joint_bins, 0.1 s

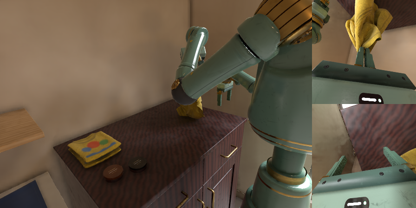R joints 15 -7 14 101 49 -148 44, 397 -280 96, 0 0 -100, 0 100 0, 110. L joints 49 10 -47 110 63 -101 53, 486 -48 342, 54 -51 -67, 68 74 -1, 5. Torso joints 532. Base. Camera -78 726 487, 69 -63 -35, -69 -72 -6

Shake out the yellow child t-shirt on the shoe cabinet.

128 128 128 128 128 128 128 255 127 127 130 134 119 137 126 14 128 128 128 128
